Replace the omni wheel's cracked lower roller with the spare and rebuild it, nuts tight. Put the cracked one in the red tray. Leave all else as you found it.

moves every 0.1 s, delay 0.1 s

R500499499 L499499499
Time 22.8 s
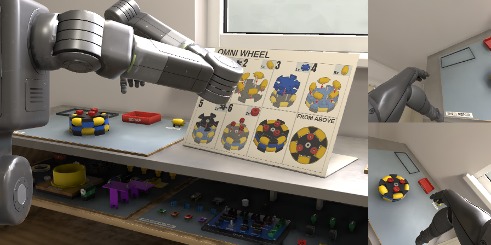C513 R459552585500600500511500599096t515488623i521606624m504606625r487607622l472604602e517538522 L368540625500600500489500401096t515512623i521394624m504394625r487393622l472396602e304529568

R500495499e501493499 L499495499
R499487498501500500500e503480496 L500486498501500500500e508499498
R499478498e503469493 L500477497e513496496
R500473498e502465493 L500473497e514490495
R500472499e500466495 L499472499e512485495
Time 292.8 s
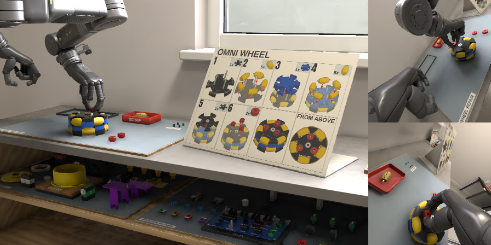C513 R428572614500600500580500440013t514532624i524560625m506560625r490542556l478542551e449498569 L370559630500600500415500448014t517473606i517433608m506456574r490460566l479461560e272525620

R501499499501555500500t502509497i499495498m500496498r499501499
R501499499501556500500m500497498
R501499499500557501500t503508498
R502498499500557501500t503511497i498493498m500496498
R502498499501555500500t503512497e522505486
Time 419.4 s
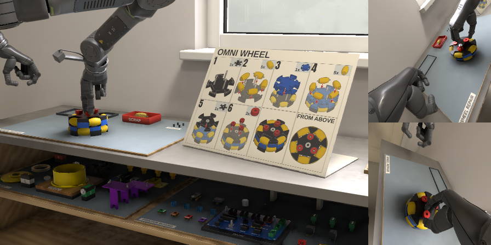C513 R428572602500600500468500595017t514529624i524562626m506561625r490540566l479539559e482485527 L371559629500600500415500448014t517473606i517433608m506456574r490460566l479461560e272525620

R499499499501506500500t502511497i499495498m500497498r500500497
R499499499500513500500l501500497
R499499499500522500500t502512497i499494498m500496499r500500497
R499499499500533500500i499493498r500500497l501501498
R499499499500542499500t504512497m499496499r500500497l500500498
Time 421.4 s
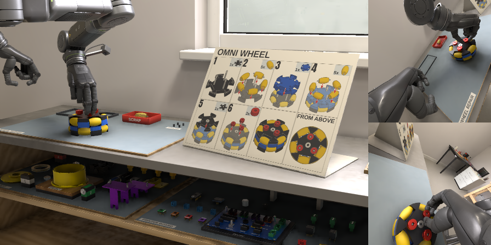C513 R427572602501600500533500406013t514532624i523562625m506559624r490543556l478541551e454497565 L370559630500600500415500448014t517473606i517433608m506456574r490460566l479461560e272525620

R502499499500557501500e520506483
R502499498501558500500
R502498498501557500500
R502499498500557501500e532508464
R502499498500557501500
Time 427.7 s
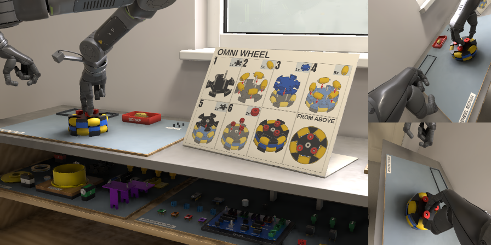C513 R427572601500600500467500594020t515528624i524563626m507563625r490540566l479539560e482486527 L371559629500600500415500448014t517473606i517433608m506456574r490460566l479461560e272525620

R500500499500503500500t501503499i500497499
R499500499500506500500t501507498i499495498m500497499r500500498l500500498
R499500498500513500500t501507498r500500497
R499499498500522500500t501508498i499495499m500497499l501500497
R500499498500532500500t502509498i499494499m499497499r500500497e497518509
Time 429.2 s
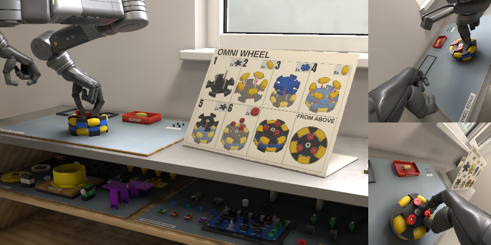C513 R427573601500600500600500500013t513531624i524560625m506559625r491541557l478541552e462498558 L371559629500600500415500448014t517473606i517433608m506456574r490460566l479461560e272525620

R500498501500557500500t505512497i498491497m500495498r499501499
R501499501500556500500r500502499e490506507
R501499500500557500500e495504503
R501498500500557500500r500501500
R501499500500557501500
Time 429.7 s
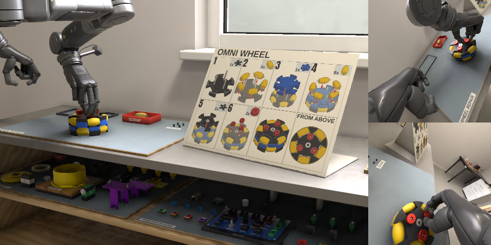C513 R427573601501600500552500415013t514531624i524560625m507559624r490543556l478542551e453496565 L370559630500600500415500448014t517473606i517433608m506456574r490460566l479461560e272524620

R501499500501556501500t504511497i498492497m499497498
R501498499501556501500m499497499
R501498499501552501500t504510498i498492498e522504480
R501498499500547501500t504512497m500497499
R501498499500538500500i499492497
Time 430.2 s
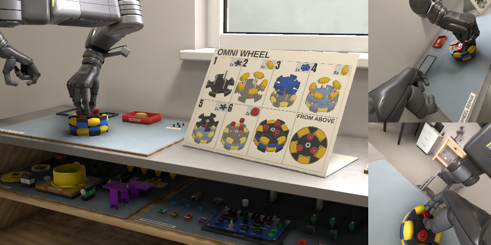C513 R427573601501600500456500410013t514531624i523560625m506558624r490543556l478542551e462502558 L370559630500600499415500448014t517473606i517433608m506456574r490460566l479461560e272525620

R501499498501530500500t504510497i499493497e518506480
R501499499501524501500t504507498i499494498m500499499
R501498499501521501500t504506499i499495499
R501498499501520501500t504508498i499494498
R500498499501519500500t504511497i499492497m500497498
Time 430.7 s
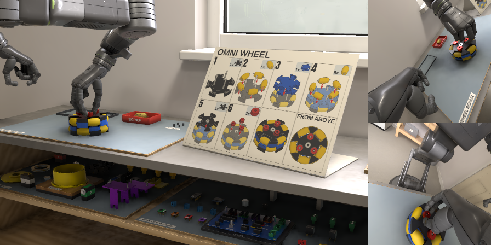C513 R427573601501600499416500445014t514531624i524560626m506559624r490543556l478542551e470503549 L370559630500600499415500448014t517473606i517433608m506456574r490460566l479461560e272525620

R500499499501519500500t504510497m500497499
R500498499501519501500i498493498
R501498499501520501500t505512497i498493498m500497499
R501498499500520500500t506513496i498492497m500496498
R500498499500520500500
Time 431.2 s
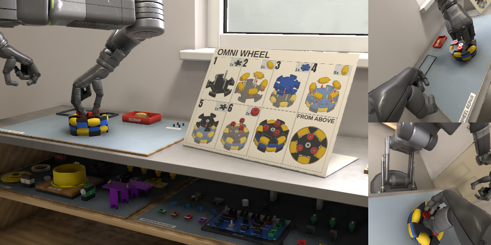C513 R427573601500600500403500477013t513531624i524560626m506559624r490543556l478542551e475503541 L370559630500600500415500448014t517473606i517433608m506456574r490460566l479461560e272525620

R500499499501519500500t506512497
R500498500501519500500
R500498500501519500500
R500498500501520500500t506513496
R500498499501520501500
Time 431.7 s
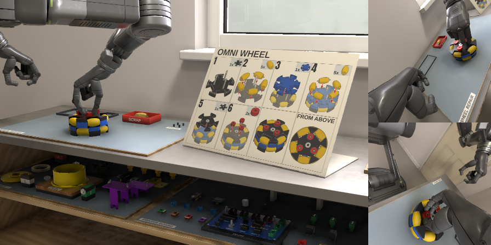C513 R427573601501600500401501511013t513531624i524559625m506559624r490543556l478542551e480502534 L371559629500600500415500448014t517473606i517433608m506456574r490460566l479461560e272525620

R500498499500519501500
R500499499500519500500
R500499499500519499500e504487492
R500499499500518500500t508512496i498491497
R500498499500512500500
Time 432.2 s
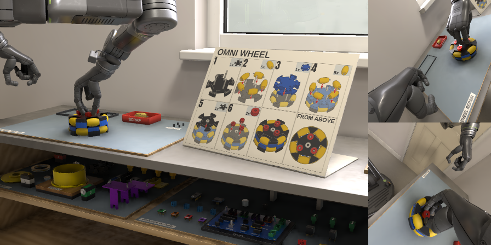C513 R427573601500600500411500545012t512532623i524560625m506559624r490543556l478542551e482498528 L371559629500600500415500448014t517473606i517433608m506456574r490460566l479461560e272525620

Rt510512497
hold
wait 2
Rt505506499i499495499m500498500
Rt500500499i500499500m500500501
Rt500499500i500501500m500501500
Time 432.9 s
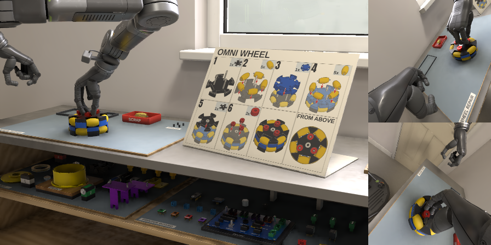C513 R427572601500600500416500554013t512532624i525560626m506559624r490543556l478542551e483496527 L371559629500600500415500448014t517473606i517433608m506456574r490460566l479461560e272525620

Rt500498500i500502499m500502499
Rt501498500i499502499m500503499
Rt501497500i500503500m500503500
Rt502494500i499508500m500507501r500498503l501498502
Rt502496501i499506500r500499503l500499503
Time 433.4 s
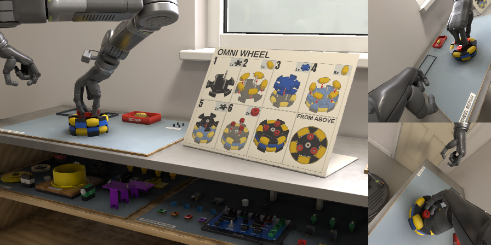C513 R427572601500600500416500554020t512528623i525564625m506562624r490543556l478542551e483496527 L371559629500600500415500448014t517473606i517433608m506456574r490460566l479461560e272525620

Rm500505501r500498506l501498506
Rt501499500r500500504l500500504
Rt501500500r500499503l500500502
Rm500501500r500500502l500500502
Rr500500502
Rr500500502
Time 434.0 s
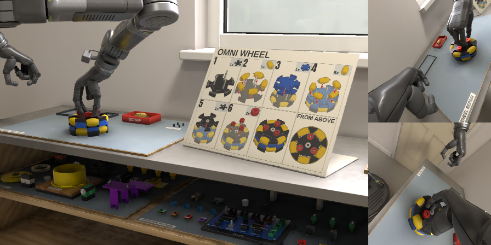C513 R427572601500600500416500554029t514525624i524569625m506569625r490541563l478540557e483496527 L371559629500600500415500448014t517473606i517433608m506456574r490460566l479461560e272525620

Rr500500502l500500501
hold
Rr500499501
R499500500r500499501l501499501
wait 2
Rm500502501
hold
R499499499t501497500i500503500m500506501
R499495499t501491500i500509500m500513500
R500489499500499500500t500486500i500514500m500521500
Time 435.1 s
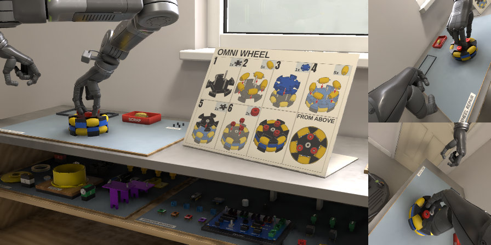C513 R427572601500600500416500554032t515523624i524571625m506569625r490540566l479539560e483496527 L371559629500600500415500448014t517473606i517433608m506456574r490460566l479461560e272525620

R501482499500496500500t500488500m500521500
R502478497500491500500m500514500
R505479495501481500500m500499500
R509485492500470500500m500494500
R512491489499462500500m500494500
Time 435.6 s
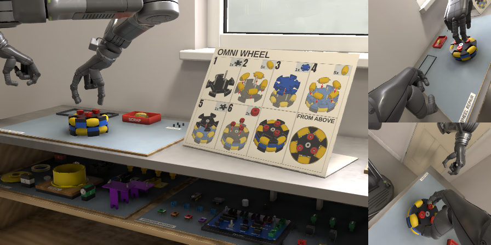C513 R429564600500600501407500536062t515509624i524584625m506589625r490540566l479539560e483494526 L370559629500600500415500448014t517473606i517433608m506456574r490460566l479461560e272525620

R513494489500457500500m500497500
R513495488500455500500
R513495488499454500500
R513495488499454499500
R513495488500454499500
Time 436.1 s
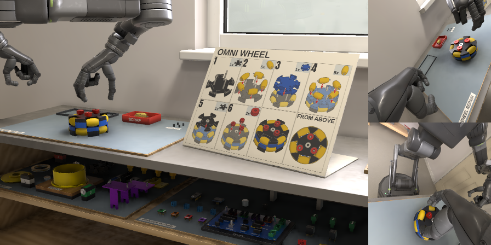C513 R436561594500600500409500459060t515509624i524584625m506585625r490540566l479539560e480497535 L371559629500600500415500448014t517473606i517433608m506456574r490460566l479461560e272525620

R514495488500454499500e488492521
R514495487499454499500
R514495488499454499500e491486513
R514495488500454499500e491476512
R514495488500455499500e491466509
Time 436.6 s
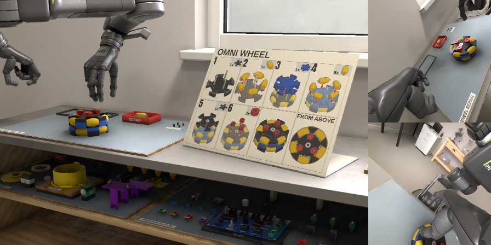C513 R443558588499600501469500405060t515509624i524584625m506585625r490540566l479539560e474494544 L370559629500600500415500448014t517473606i517433608m506456574r490460566l479461560e272525620

R514494488499455499500e492469506
R514495487499455499500e497478499
R514495487500454499500e502483492
R514495488500455499500
R514494488500455500500
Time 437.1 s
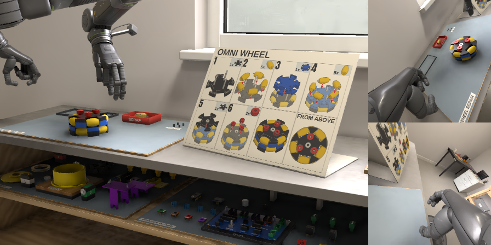C513 R451556582500600500549500413060t515509624i524584625m506585625r490540566l479539560e472480544 L370559630500600500415500448014t517473606i517433608m506456574r490460566l479461560e272525620

R514494488500455500500
R514495487500455500500
R514495487500455500500
R513495488500456499500
R513495489500458499500
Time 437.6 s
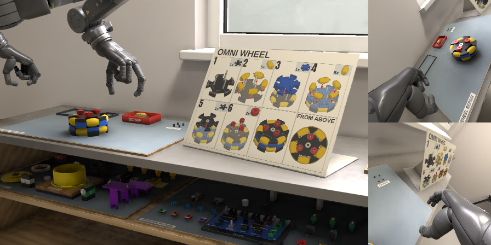C513 R458554576500600500597500477060t515509624i524584625m506585625r490540566l479539560e479475530 L370559629500600499415500448014t517473606i517433608m506456574r490460566l479461560e272525620

R512496489500461500500
R508496492500472500500e512510456
R504497495500483500500e509514469
R502499498500491500500
R501499499
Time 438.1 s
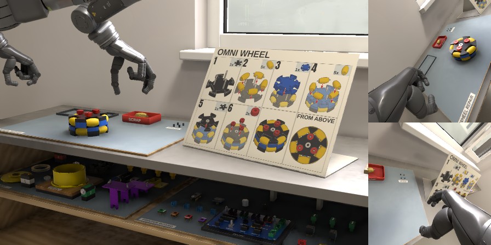C513 R463552572500600500596500529060t515509624i524584625m506585625r490540566l479539560e485478508 L371559629500600500415500448014t517473606i517433608m506456574r490460566l479461560e272525620

R500499499500499499500
hold
R500499499500500500500
hold
hold
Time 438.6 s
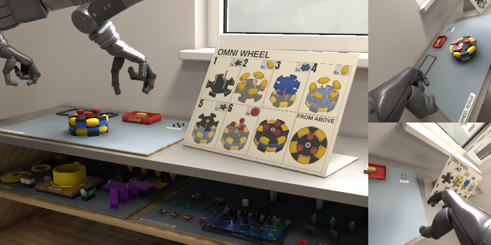C513 R463552572500600500595500531060t515509624i524584625m506585625r490540566l479539560e486479506 L371559629500600500415500448014t517473606i517433608m506456574r490460566l479461560e272525620

hold
hold
hold
hold
hold
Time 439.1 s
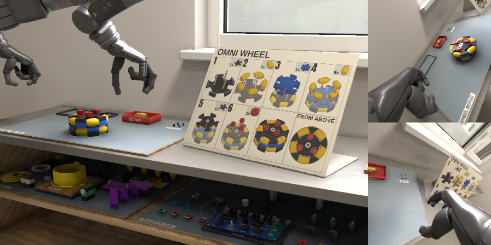C513 R463552572500600500595500531060t515509624i524584625m506585625r490540566l479539560e486479506 L371559629500600500415500448014t517473606i517433608m506456574r490460566l479461560e272525620

hold
hold
hold
hold
hold
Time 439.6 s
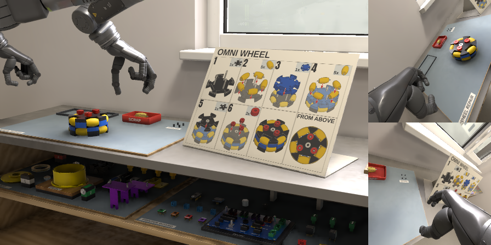C513 R463552572500600500595500531060t515509624i524584625m506585625r490540566l479539560e486479506 L371559629500600500415500448014t517473606i517433608m506456574r490460566l479461560e272525620

done
